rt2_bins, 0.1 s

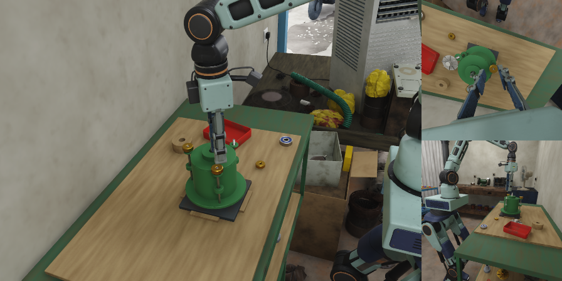R 461 143 211, -1 -1 -100, -53 85 -1, 35. Base. Camera 203 735 683, 35 -75 -57, -92 -37 -7

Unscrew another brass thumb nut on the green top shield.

0 128 129 120 128 128 127 191 128 128 128
